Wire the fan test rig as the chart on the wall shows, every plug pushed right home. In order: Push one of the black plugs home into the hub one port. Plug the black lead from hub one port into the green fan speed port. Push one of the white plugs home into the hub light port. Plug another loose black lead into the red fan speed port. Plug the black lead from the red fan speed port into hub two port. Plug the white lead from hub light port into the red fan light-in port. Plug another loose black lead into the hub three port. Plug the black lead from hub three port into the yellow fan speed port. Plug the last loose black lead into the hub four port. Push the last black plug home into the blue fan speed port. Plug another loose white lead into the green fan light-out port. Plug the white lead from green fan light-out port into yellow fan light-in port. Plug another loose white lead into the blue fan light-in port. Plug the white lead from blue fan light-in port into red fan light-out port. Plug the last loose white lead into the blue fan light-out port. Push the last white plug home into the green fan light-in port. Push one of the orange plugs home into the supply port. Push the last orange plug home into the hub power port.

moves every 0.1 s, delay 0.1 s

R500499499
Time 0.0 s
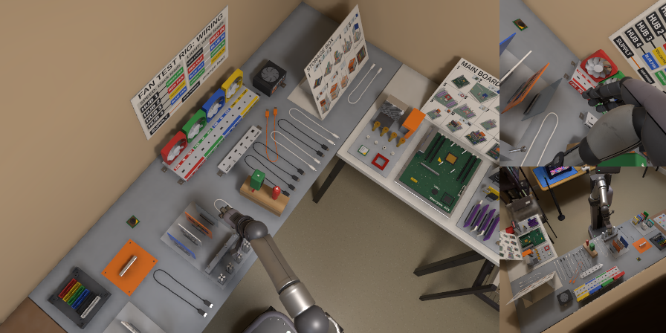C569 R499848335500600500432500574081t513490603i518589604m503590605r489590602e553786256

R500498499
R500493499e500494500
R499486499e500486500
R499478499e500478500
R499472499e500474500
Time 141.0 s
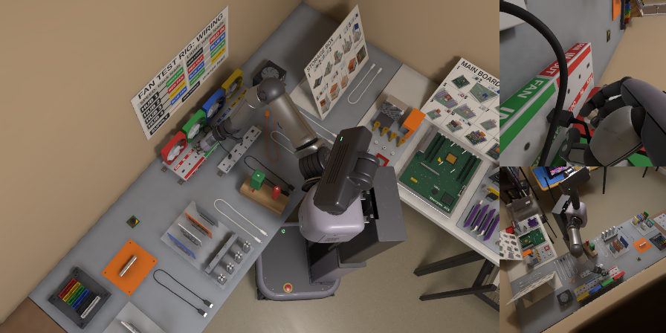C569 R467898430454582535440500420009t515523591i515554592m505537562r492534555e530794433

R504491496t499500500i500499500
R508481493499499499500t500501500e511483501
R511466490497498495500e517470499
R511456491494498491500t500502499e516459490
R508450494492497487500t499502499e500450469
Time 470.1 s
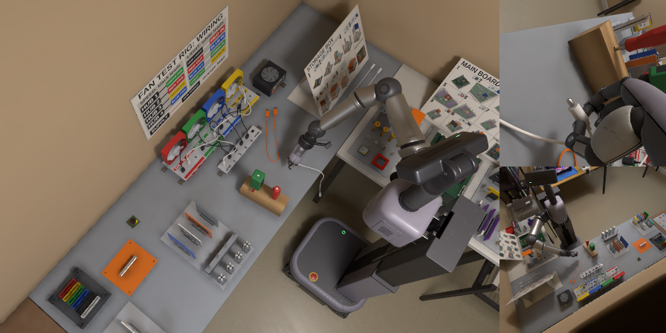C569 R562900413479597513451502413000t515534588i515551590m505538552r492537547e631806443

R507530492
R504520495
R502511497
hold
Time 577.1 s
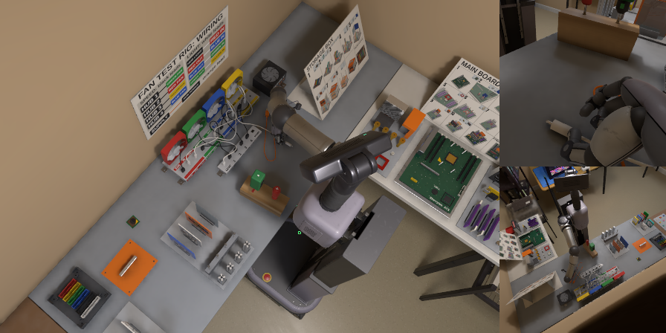C569 R558908442552579466445500417009t514524591i515555592m505537562r492534555e544824425

R505511496
hold
R501503498
hold
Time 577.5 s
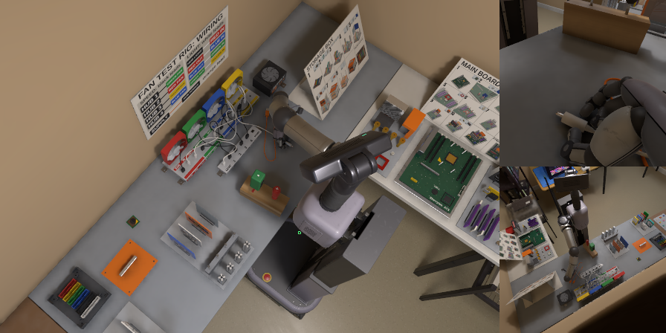C569 R560913440551579466445500417009t514524591i515555592m505537562r492534555e545827425

Rt500504500i500496500
Rt500505500i500495500
Ri500495500
Ri501495500
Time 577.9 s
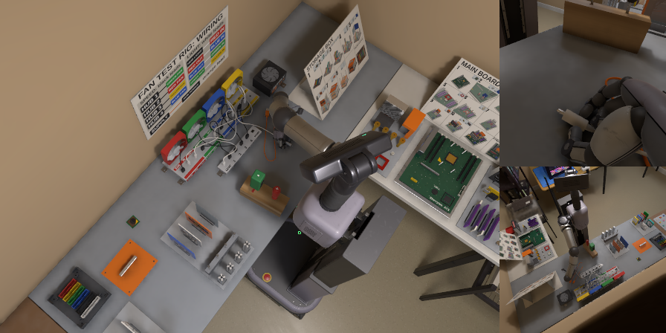C569 R560913440551579466445500417005t514527591i515552592m505537562r492534555e545827425

Rt500497499i500499499
Rt502511493i503487492m500500499r500500499
Rt504524483i506477481m500500497r500500497
Rt505527479i507475478
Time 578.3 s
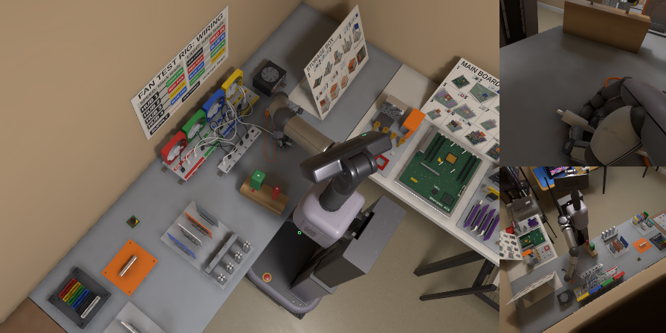C569 R560913440551579466445500417002t514528590i515548591m505537562r492534555e545827425

Rt504524484i505478483m500500497
Rt503520488i504481487m500500497r500500498
Rt503522485i505479484r500500498
Rm500500497r500500498
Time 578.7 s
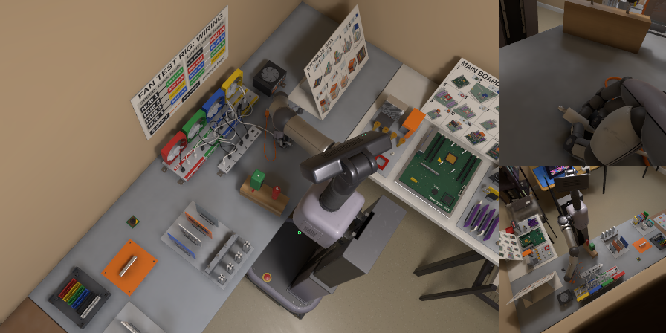C569 R560913440551579466445500417000t515530590i516548591m505537558r492534552e545827425

Rt503519487i504481486r500500498
Rt502514491i503485490m500500498r500500498
R500500499m500500498r500501498
Rm500500498r500501498
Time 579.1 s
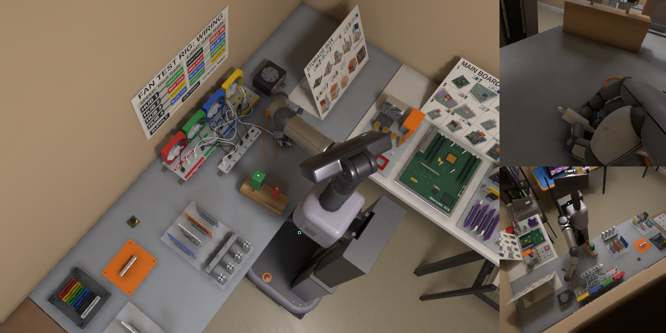C569 R560913440551579466445500417000t515530590i516548591m505537555r492534550e545827425

hold
R501500499
Rm500501499r500501499
hold
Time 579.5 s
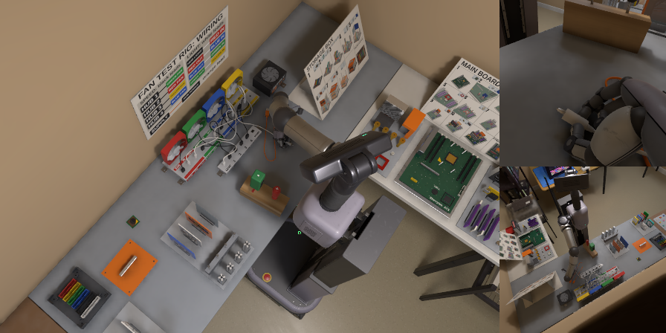C569 R560913440551579466445500417000t514529590i516547591m505537553r492535548e545828425

R500500499
hold
Rt503517490i503484489r500501500
Rt503520487i504481486
Rt504523484i505479483
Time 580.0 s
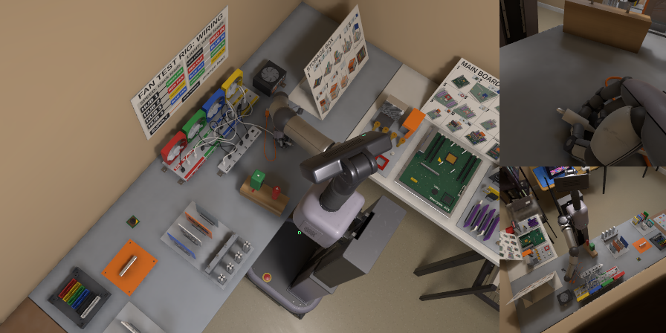C569 R560913440551579466445500417001t515530590i516547591m505538553r492536547e546828425

Rt505525481i506477480
Rt505527478i506475477
Rt506529475i508474474
hold
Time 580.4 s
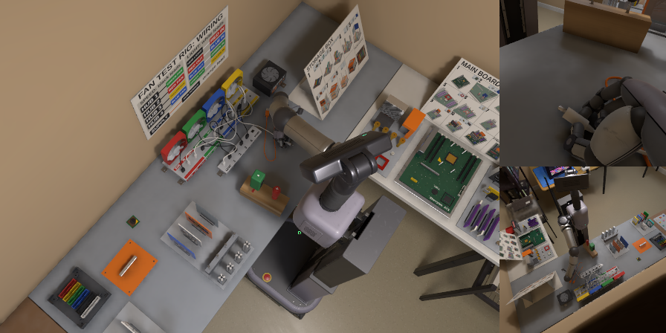C569 R560913440551579466445500417000t515530589i516548591m505538553r492537547e546828425

hold
Rt505527476
Rt504524480i507474477m500500499r500500499e503497504
Rt503521484i506477481e506493508
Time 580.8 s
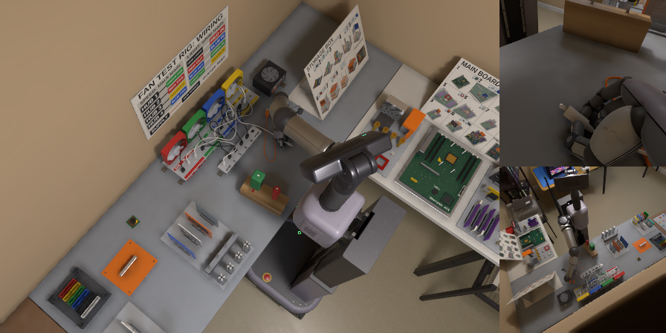C569 R560913440551579466445500416000t516531589i515548591m505538553r492537547e546828425

Rt502520486i505478483e511489514
R501500499t502520485e516487519
Rt502522484i506477481m500500501r500500501e519486520
Rt502521485i505478482e521487520
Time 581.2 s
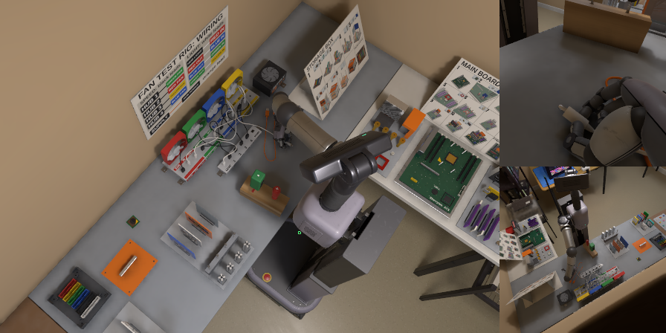C569 R560913440551579466445500417000t516531589i516548591m505538552r492536546e549824429

R500499499t503523482i506476479e522488519
R498490499500502502500t503522484i506477481e521480517
R497478499501504505500t503525481i507475478e516469514
R494461499502507509500t502522483i506477480m500500499e516449510
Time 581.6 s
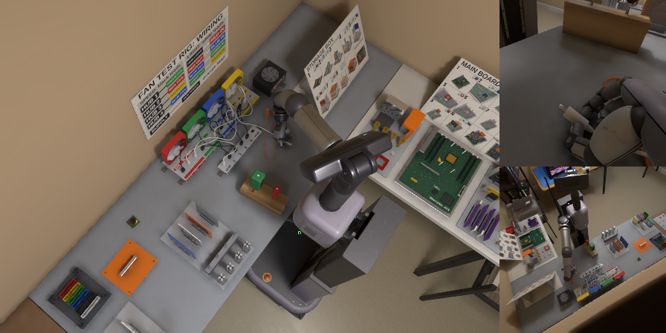C569 R560912440550579466444500417000t516531589i515548591m505538553r492536547e556820435

R492446497503510512500t502519487i505479484r500501499
R487435497505513516500t501515491i504482488
R483430496506517519500t501513492i504484490r500500499
R475436495508520523500t501515491i504483489e540429494
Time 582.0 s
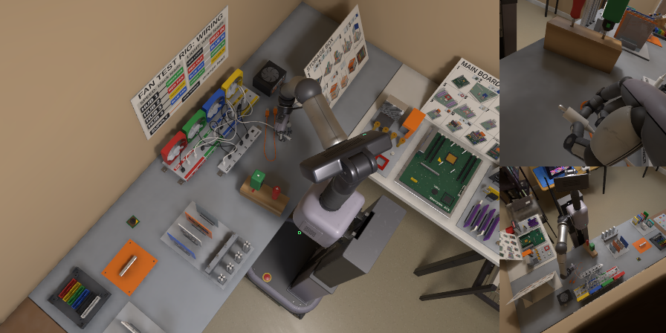C569 R557898440537586465437496423000t515530589i515548591m505538552r492537546e562800437

R468447494509523525500r500499500e546441493
R461461494511524526500t502519488i505481486m500500501e547456494
R458471495513525525500t503520487i505480485e547469496
R456478494514526524500t502516490i504484488e549480499
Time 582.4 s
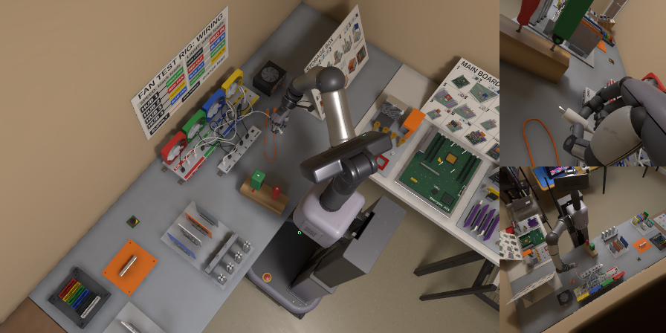C569 R544878439499596473421483442000t515530590i515547591m505538552r492536546e575779434

R455482494515526522500t501514492i503485490e554491504
R460486494515523517500t502517489i504483487
R468490495513519512500t503521486i505480484
R473493495512516508500t503524483i505478481r500500501
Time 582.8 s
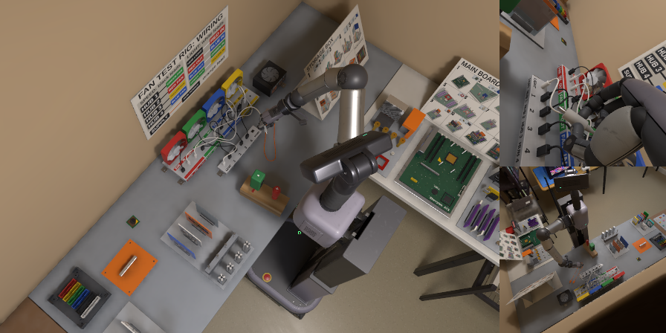C569 R529873439472596495412472462000t515530589i516547591m505538553r492536546e592774434

R475495496511515506500i506477480
R475498485508509504500t503521486i505480484m500500499r500501499e563573520
R480498488507507502500t502517490i504483488e562594514
R487498497507508500500t503519488i505481486r500500499e546582507
